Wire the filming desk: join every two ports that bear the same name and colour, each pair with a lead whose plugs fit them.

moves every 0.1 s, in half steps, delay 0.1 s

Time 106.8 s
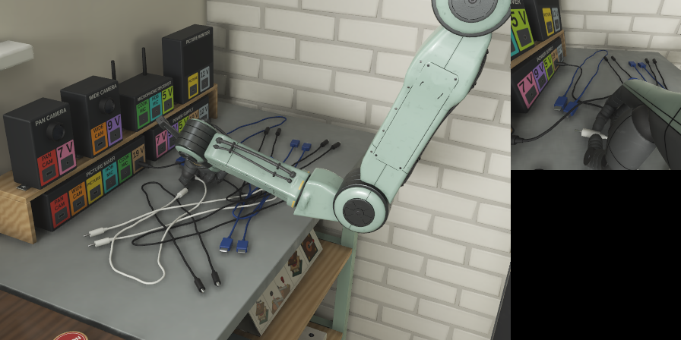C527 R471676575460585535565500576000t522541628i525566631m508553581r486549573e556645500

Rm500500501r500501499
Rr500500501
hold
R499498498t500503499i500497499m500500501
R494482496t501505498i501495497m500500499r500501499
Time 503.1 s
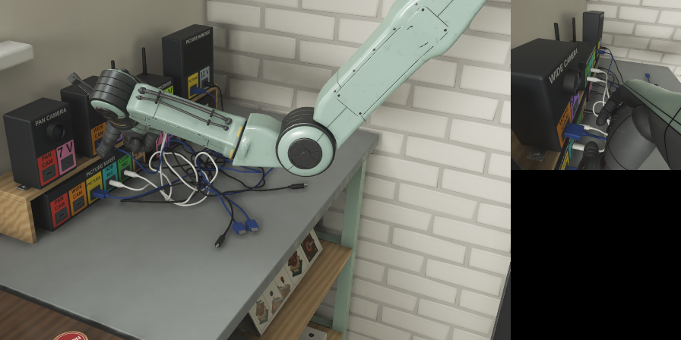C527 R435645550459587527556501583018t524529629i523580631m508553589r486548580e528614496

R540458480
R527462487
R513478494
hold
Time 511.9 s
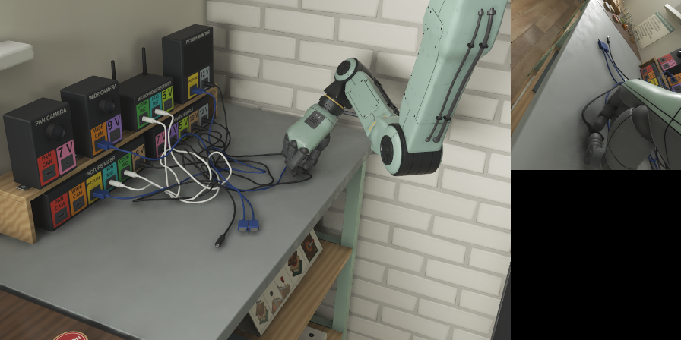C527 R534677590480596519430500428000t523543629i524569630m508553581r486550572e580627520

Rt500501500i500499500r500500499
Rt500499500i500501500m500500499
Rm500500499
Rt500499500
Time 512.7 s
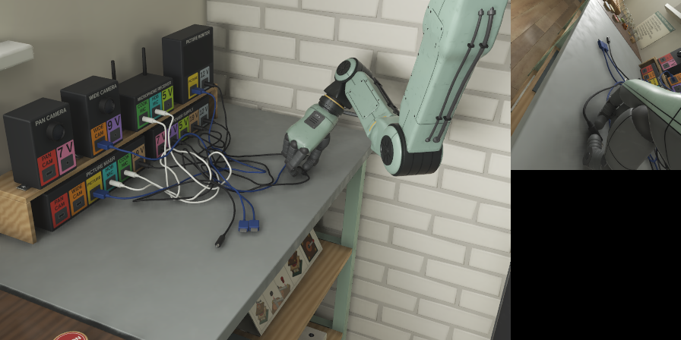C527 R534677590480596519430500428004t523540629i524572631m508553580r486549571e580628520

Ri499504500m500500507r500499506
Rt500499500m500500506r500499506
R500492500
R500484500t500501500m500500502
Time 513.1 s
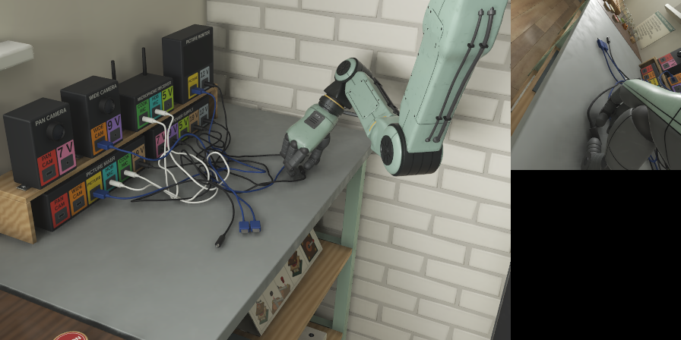C527 R534677590480596519430500428011t522535629i523578630m508553587r486548578e580628520

R500476500m500500502
R500472500500502500500
R501474497500516500500r500500501
R501478496500534500500
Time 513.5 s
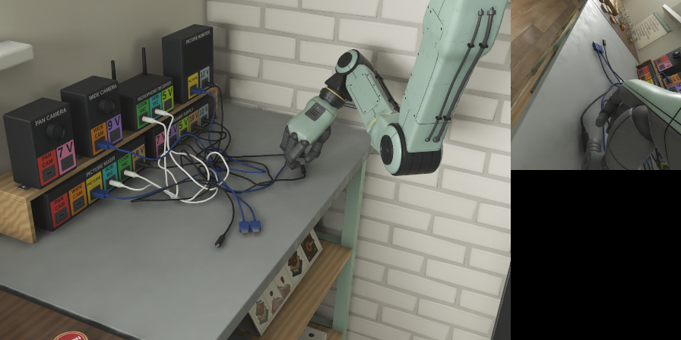C527 R534671590481596520429500430010t522536629i523578630m508552589r486548579e580627520

R502484493500552500500
R502488493501564502500
R502490493501568502500
R503490495500568500500
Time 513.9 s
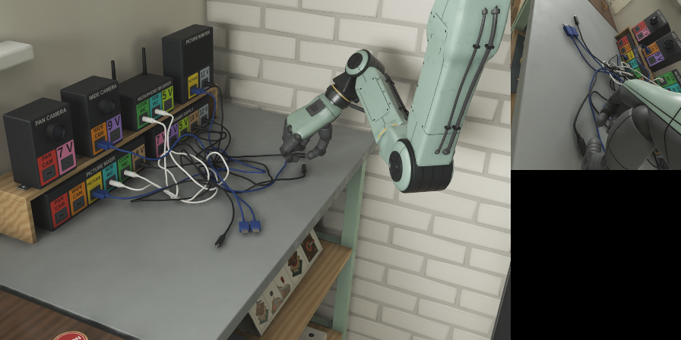C527 R535668589490596526406500465010t522536629i523578630m508552590r486548580e582630509

R503492495500568500500
R504494492503568501500
R503494491498566501500
R501494491494564502500
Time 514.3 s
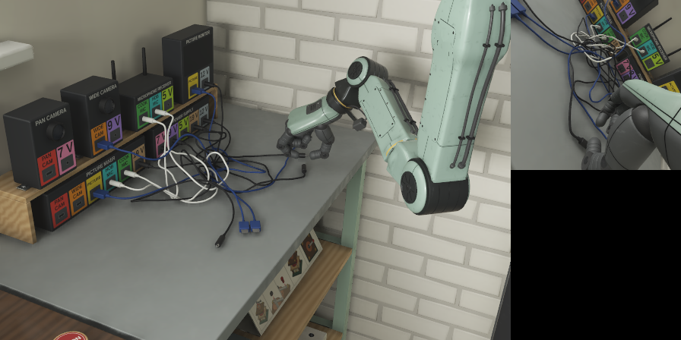C527 R537666587504596526401500516010t522536629i523578630m508552590r486548580e585632493

R503496495489564506500
R503496495486562509500
R503494495483562512500
R504496492484564514500
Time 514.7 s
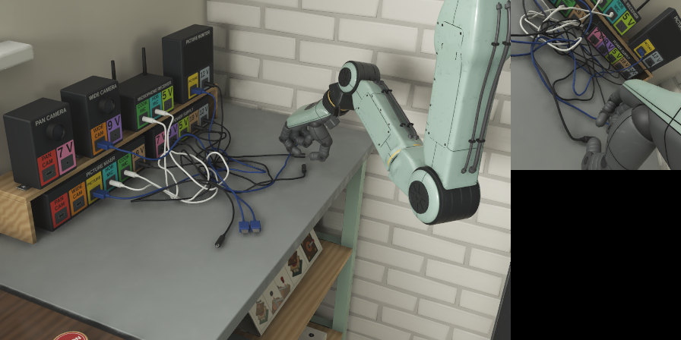C527 R537665586509599513420500561010t522536629i523578630m508552590r486548580e587632486

R503498491487564517500
R503496491489562518500
R504496492490562520500
R502498493492562520500
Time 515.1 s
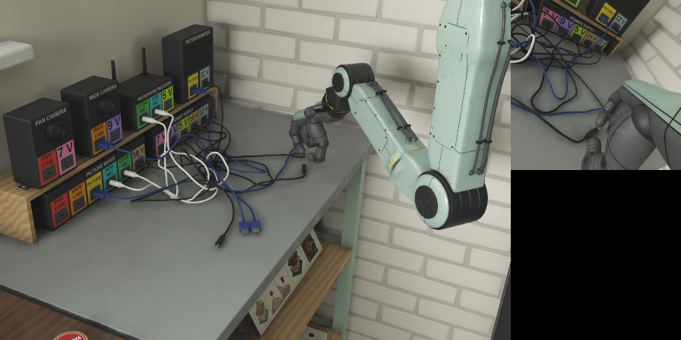C527 R538664583499600500458499591010t522536629i523578630m508552590r486548580e589632483

R502498493494560521500
R501498491499558522500
R503498491501558521500
R501496491503558520500
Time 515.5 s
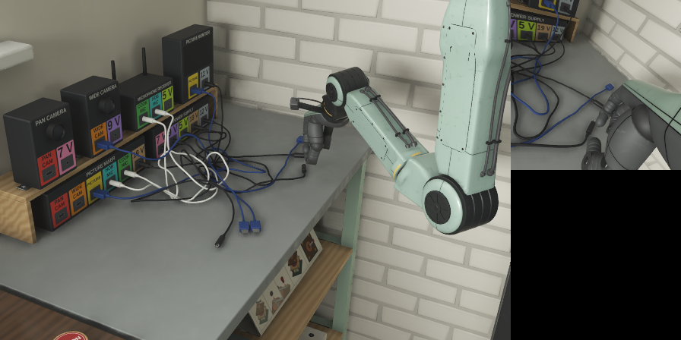C527 R538664581483599501503499600010t522536629i523578630m508552590r486548580e592632479

R501498491504558518500
R502500493506556517500
R500500494506554519500
R499500492508554518500
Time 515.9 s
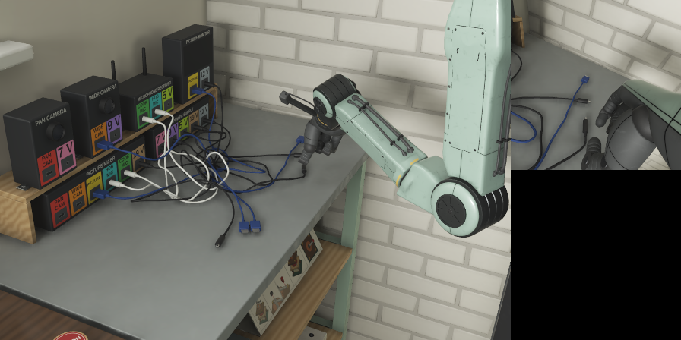C527 R538663580472595515545499589010t522536629i523578630m508552590r486548580e595631477

R499500492511554515500
R499500492513554513500
R497502492513556513500
R498502494515556512500
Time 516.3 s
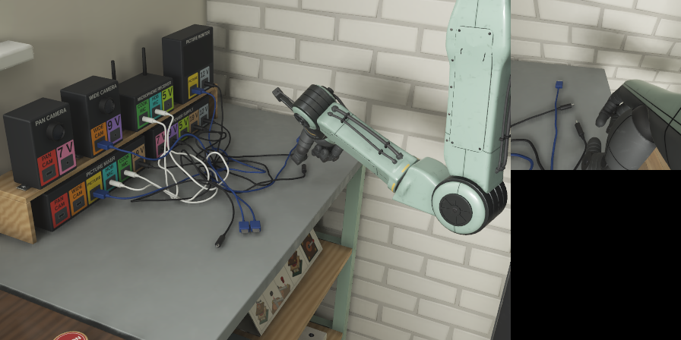C527 R538663579472589536577499563010t522536629i523578630m508552590r486548580e596632480

R498502494511554507500
R498504494505548503500
R499506496503534501500
R499510498500520500500
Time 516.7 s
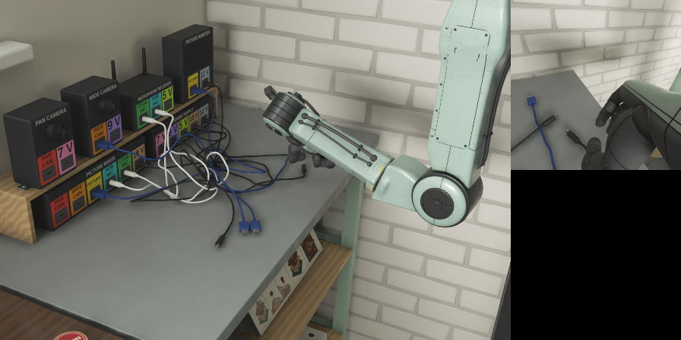C527 R538663578484584551595500530010t522536629i523578630m508552590r486548580e589632487

R500506500498510501500
hold
hold
hold
hold
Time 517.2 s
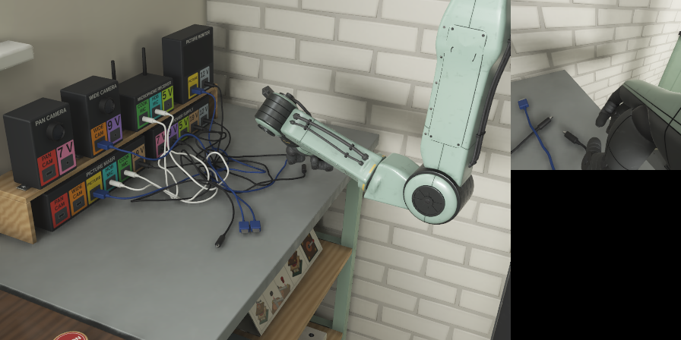C527 R538664578487584552597500524010t522536629i523578630m508552590r486548580e586633489

R499504504500510500500
R498510513500520500500
R494518525500526500500
R492526534497530499500
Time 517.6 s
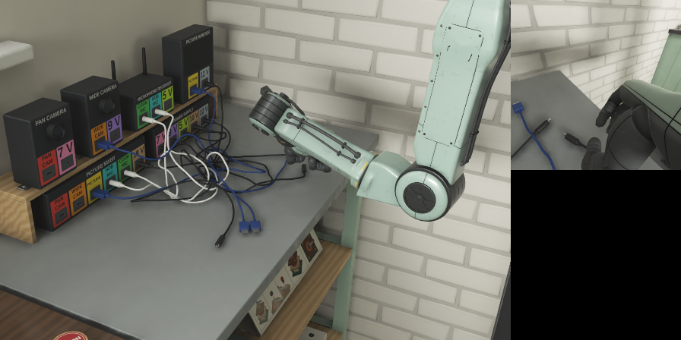C527 R538666580492584553599500514010t522536629i523578630m508552590r486548580e582632492

R492532540497528499500
R495536542500522500500
R497538530
R499534515
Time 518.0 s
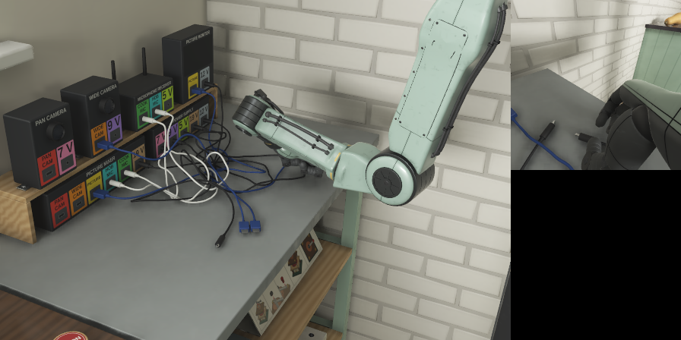C527 R537673589503585553600500495010t522536629i523578630m508552590r486548580e571631501

R499526504500500500500
R500516500
R500508500
R500506500
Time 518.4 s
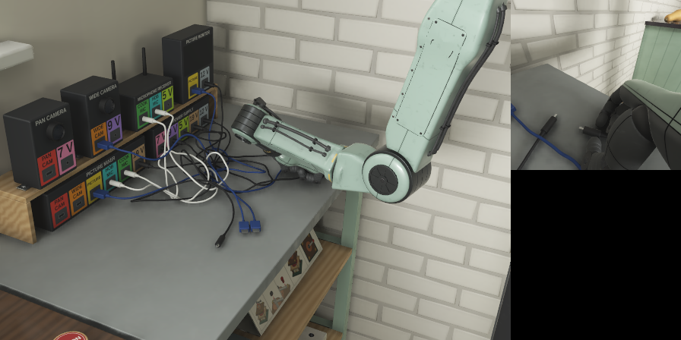C527 R537678590503584553600500495010t523536628i523578630m508552590r486548580e570630503

Rt499499501i500499500r501500500
hold
Rt499500501i500498500
Rt499504500i500495500
hold
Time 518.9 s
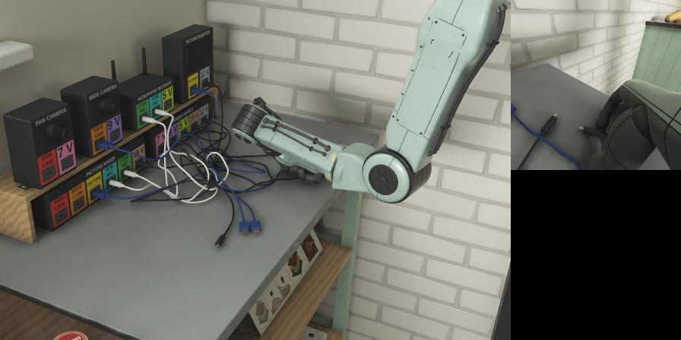C527 R537678590503585553600500495009t523536628i523577630m508552590r487548580e570630503

Ri501495500
Ri501495500
Ri501495500
Rt499501501i500495500
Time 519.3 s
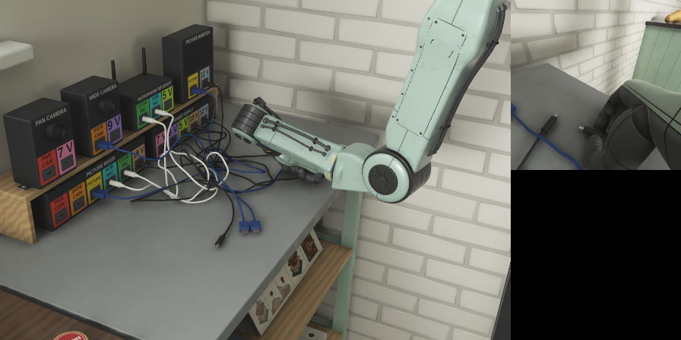C527 R537678590503585553600500495003t523540628i524571631m508552590r487548580e570630503

Rt499503501i500495500
Rt500499501i500499500
Rt500501499i501498498m500500499r500500499
Rt500503498i501496497m500499496r500500496
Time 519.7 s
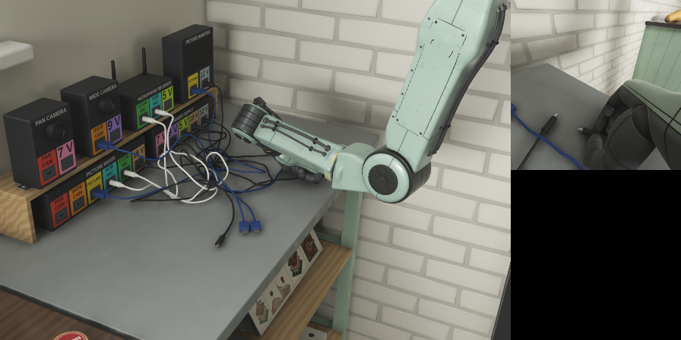C527 R537678590503585553600500495000t523541629i524567631m508552590r487548580e570630503

hold
R500504500t500504499m500500496r500500496
R500498500t500504499m500500496r500500496
R500490500m500500496
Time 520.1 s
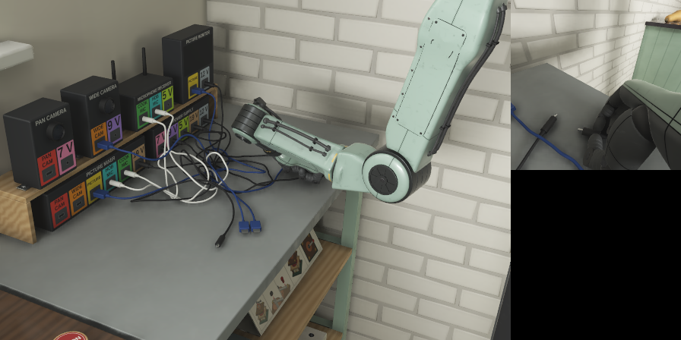C527 R537678590503585553600500495000t523541628i525567630m508552586r487548576e570630503

R500482500i500497499m500500496r500500497
R500478500t500502500i500498500m500500496r500501497
R500484500m500501498
Rm500501500r500501499
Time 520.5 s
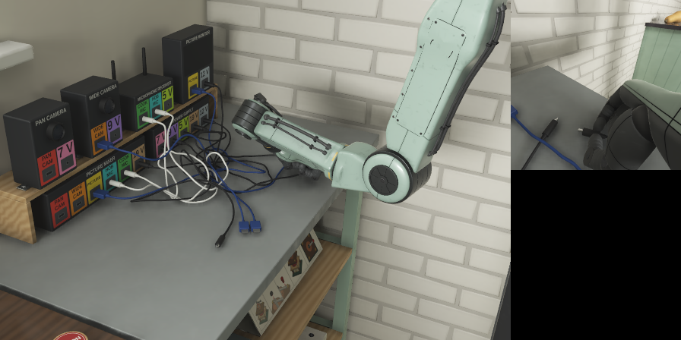C527 R537675590503585553600500495000t522541628i525567630m508552581r487549572e570630502

Rr500501501
hold
R499496498t500503498m500500502
R492480496t501505498i501496498m500500499r500500499
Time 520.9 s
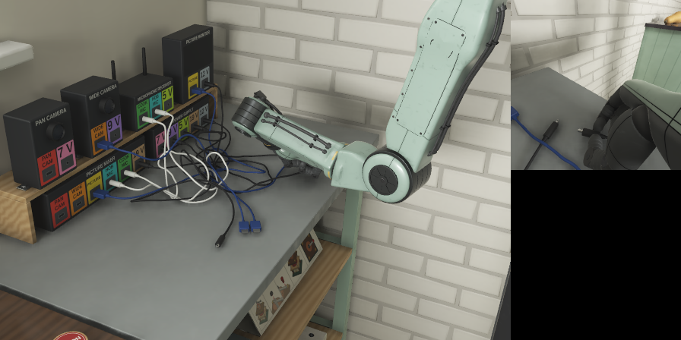C527 R537674590503585553600500495000t522541629i525567631m508553580r487550572e570630503

R485460492500496500500m500500497r500501497
R466448486501486502500t501505498i501494497
R451446479499478503500t501505498m500501497r500501497
R438448472499472503500t501507497i501493496m500501498
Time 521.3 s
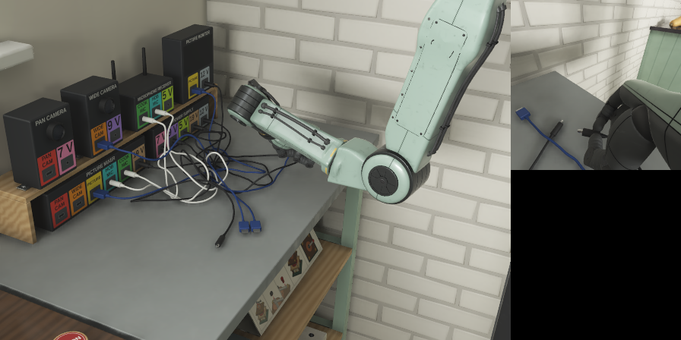C527 R531665588498585553600501502000t522542628i525567631m508553578r487551569e569630502

R429452469501468502500t501508497i502492496
R424460468500468500500t501509496i502491495m500500499
R422466469501468502500t501510496i502490495
R420470470499468503500t501511495i501489494
